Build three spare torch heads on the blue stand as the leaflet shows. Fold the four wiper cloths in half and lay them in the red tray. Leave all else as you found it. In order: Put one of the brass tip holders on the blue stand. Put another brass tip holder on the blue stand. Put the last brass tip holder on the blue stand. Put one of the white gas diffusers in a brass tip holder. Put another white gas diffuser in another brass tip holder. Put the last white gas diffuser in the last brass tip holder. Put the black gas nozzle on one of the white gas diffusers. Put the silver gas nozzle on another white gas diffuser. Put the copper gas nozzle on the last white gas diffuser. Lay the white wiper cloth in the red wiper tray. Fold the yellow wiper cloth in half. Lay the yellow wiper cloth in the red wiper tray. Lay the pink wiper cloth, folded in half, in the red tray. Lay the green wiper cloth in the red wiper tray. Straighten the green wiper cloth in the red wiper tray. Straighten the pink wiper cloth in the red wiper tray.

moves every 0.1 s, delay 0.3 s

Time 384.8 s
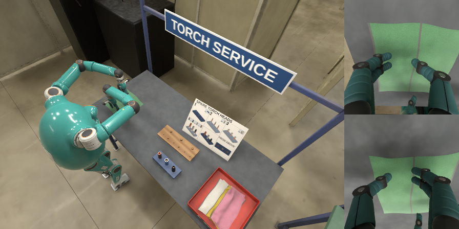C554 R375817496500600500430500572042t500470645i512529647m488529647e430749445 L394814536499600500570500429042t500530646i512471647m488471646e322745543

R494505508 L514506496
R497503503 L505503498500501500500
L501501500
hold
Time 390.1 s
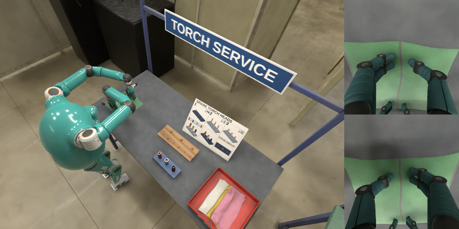C554 R371826503500600500430500572032t500475646i512523647m488524647e423755450 L406824534500600500570500428029t500523646i512478647m488477647e333752538

R500502500 L499502500
Rt500499500i500502500 L498503501t500499500i500499500m500499500
Lt500495498i500503499m500504499
Ri500501500m500500499 Lt500498500i500503500m500503500
Lt500495498i500503499m500503499
L500502499500500500500t500490497i500507498m500507498
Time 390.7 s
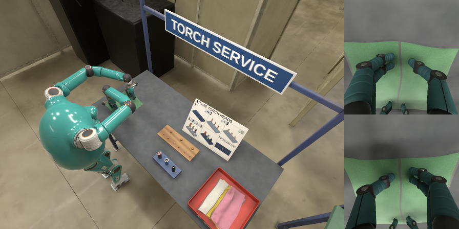C554 R371826503499600501430499572030t500477645i512524647m488524647e423755450 L406824535500600500570500428028t500523645i512478646m488478646e332752538

Rm500499500 Lt500487496i500509498m500509498
Lt500491497i500507498m500508498
Rt500502500i500499500 Lt500506503i500497502m500497502
Ri500498500m500499500 Li500496503m500496503
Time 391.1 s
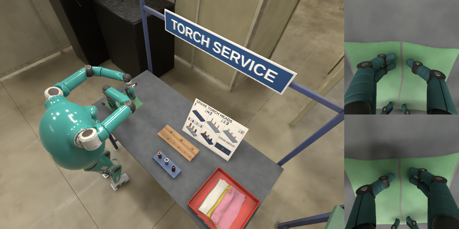C554 R370826503499600501430499572030t500476645i512523647m488523646e423755450 L405825535500600501570501429015t500514643i512482645m488482645e332752538

Rt500501500i500499500 Lm500495503
Rt500503499i500497499m500498499 Lt500504502i500496503
Rt500507498i500493499m500494499 Lt500503501m500496502
Rt500511496i500490497m500491498 Li500496502m500495502
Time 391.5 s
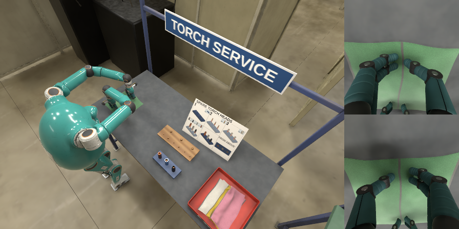C554 R371826503499600501430499572028t500477645i512523647m488523646e423755450 L405825535500600500570500428013t500515644i512484645m488485645e333752538

hold
R500501500t500495502i500501501m500503501 Li500495502
Ri500505502
hold
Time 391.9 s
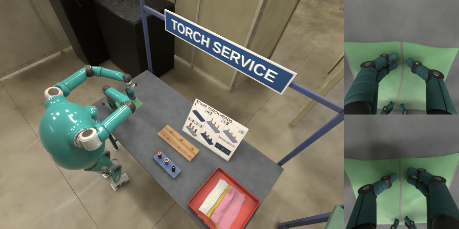C554 R371827503500600500430499572018t500484644i512519646m488518645e423755450 L406824534500600500570500428018t500519646i512484646m488484647e333752538

Rt500495502i500505502 Lm500495501
Rt500495501i500504501m500503501 Li500495501
R500500500t500495501i500504501m500503501 L500500500
Rt500495501i500504501 Li500494501
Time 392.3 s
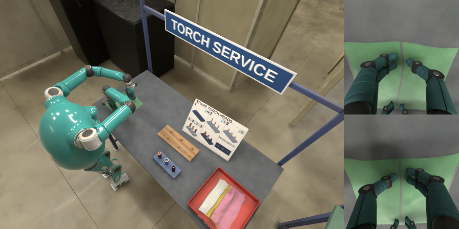C554 R371827503500600500430499572019t500482644i512517646m488519646e423755450 L406824534500600500570500428018t500519646i512484647m488483647e333752538

Rt500496501i500504501
Rt500499500m500502501
R500501501t500501500i500503501 Li500498501m500499500
Rt500502500 L500501501
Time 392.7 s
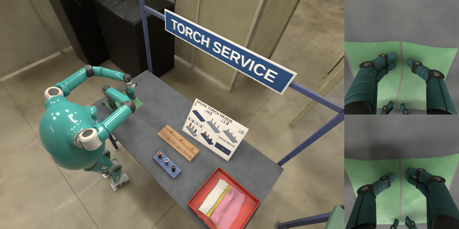C554 R371826502500600500430500572026t500477646i512520646m488520646e423755450 L406824534500600500570500428022t500519646i512480647m488480647e333752538

Rt500499500i500505501m500504501 Lt500503500i500496500m500496500
R500499501 L500499501t500505500i500494500m500497500
R499496501t500497500i500507501m500506501 L499497502t500503500m500499499
R499495501t500497500i500506500m500506500 L499496501t500505500i500493500m500497500
R500496500t500497500i500502499m500502499 L500496500t500503500i500499499m500498499
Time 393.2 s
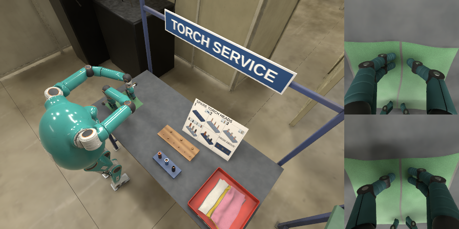C554 R371826503500600500430499572027t500477646i512522647m488521647e423755450 L406824534500600500570500428025t500520646i512479647m488478647e333752538

R500498500t500495500i500502499m500503499 Lt500507500i500497499m500494500
hold
hold
hold
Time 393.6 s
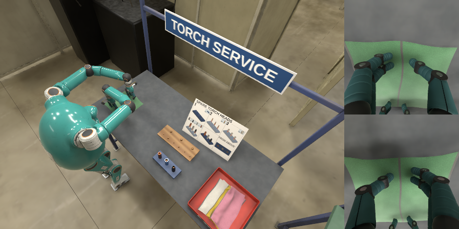C554 R370824503500600500430500572036t500474646i512527647m488526647e423754450 L405822535500600500570500428034t500526646i512473647m488476647e332751538

hold
Rt500497500i500503500m500503500 Lt500503500i500497500m500496500
Rt500496500i500504500m500504500 Li500496500
Lt500503500
hold
Rt500497500i500503500m500503500 Lt500503500i500497500m500497500
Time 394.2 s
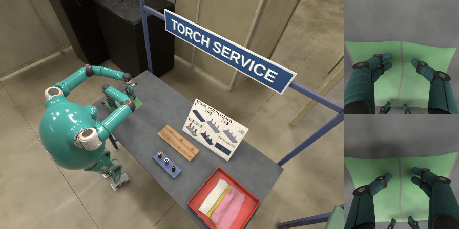C554 R370824503500600500430500572042t500470646i512529646m488529647e423754450 L405822535500600500570500428043t500531646i512471646m488471647e332751538

Rt500497500i500503500m500503500 Lt500503500i500497500m500496500
Rt500497500i500503500m500503500 Lt500503500
Lm500498500
Rt500497500i500503500m500503500 Lt500503500i500497500m500497500
R500501500t500496500i500504500m500504500 Lt500504500i500496500m500496500
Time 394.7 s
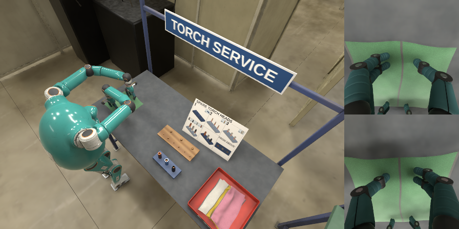C554 R370824503500600500430500572051t500465646i512534646m488534647e423754450 L405822535500600500570500428051t500535646i512466646m488466647e332751538

L500501500
R500502500 L500502500
R500503500 L500503500
R500504500 L500504500
R500504500 L500504500
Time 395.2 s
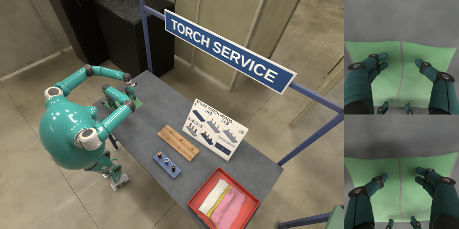C554 R370825503500600500430500572060t500461646i512538646m488538647e423754450 L405823535500600500570500428060t500539646i512462646m488462647e332751538

R500504500 L500504500
R500503500 L500503500
hold
Rm500501500
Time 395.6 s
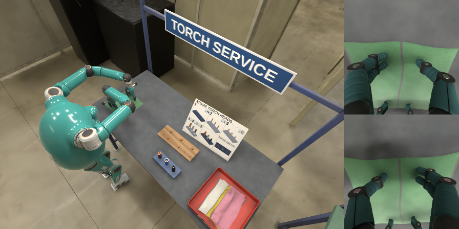C554 R370826503500600500430500572061t500460645i512539646m488538647e423755450 L405824535500600500570500428061t500540646i512462646m488461647e333752538

Li500499500
hold
Rt500503500i500497500m500497500 L500502500t500497500i500503500m500503500
R500502500499500499500t500507499i500495500m500495500 Lt500495499
Rt500515498i500489499m500489499 Lt500498500i500502500
Rt500521495i500483497m500483497 Lt500495499i500504500m500505500
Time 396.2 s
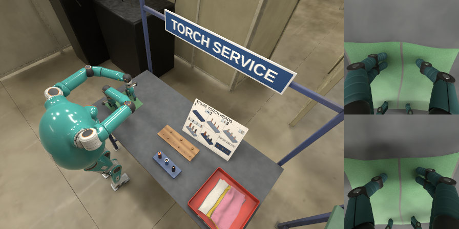C554 R370827503499600501430499572061t500460645i512538646m488538646e423756450 L406824535500600501570501428062t500540646i512461646m488461647e333752538

Rt500519495i500482497m500482497 L500502499t500489498i500510499m500510499
Rt500494502i500498501m500501501 Lt500498500i500502500m500502500
Ri500505502 Lt500499501i500505500m500505500
Ri500508503m500509503 Lt500497500i500503500m500505500
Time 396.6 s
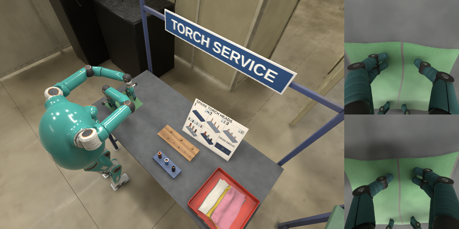C554 R370827503500600500430500572027t500480641i512526644m488524644e422756450 L405824535500600501570501428052t500533645i512464646m488463646e333752538

R500501500t500495501i500509503m500509502 Lt500500501i500500501m500501500
Rm500509502 Lt500498500i500502500m500503500
Ri500509502 Lt500492498i500508499m500508499
R500500501i500510502m500508501 L500500501500500500500t500485496i500513498m500513498
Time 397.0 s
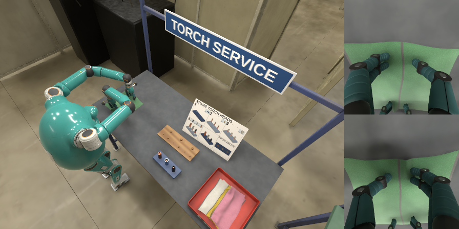C554 R371827503500600500430500572041t500469645i512527646m488526646e422755450 L405824535500600501570501428047t500530645i512467646m488464646e333752538

Ri500510502m500508501 Lt500485496i500514498m500514498
Ri500509501m500507501 Lt500488497i500512498m500511498
Ri500508501 L500500500t500491498i500509498m500509498
Lt500493499i500508499m500508499
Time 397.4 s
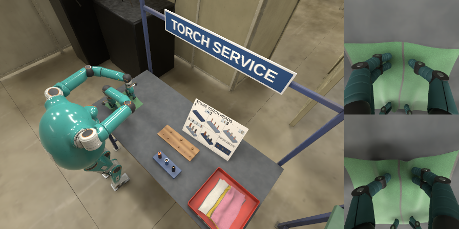C554 R371826503500600500430500572045t500468645i512530647m488531647e423755450 L405824535499600501570501428030t500520643i512474645m488473645e333752538

Rm500502500 Lt500518505i500489503m500491503
Lt500522505i500485503m500486503
Ri500504500m500501500
Ri500503500m500499500
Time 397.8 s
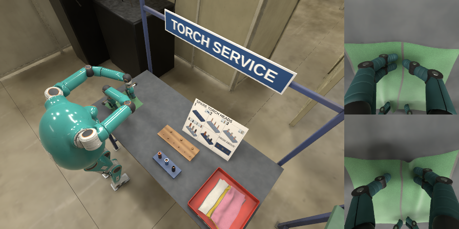C554 R371826503500600500430500572048t500468645i512533647m488534647e423755450 L405824535500600501570501428008t500510641i512485644m488483644e333752538

Li500495500
hold
Ri500502501m500499500 Li500496500
R499501500i500501501m500498500 L500500500i500497501
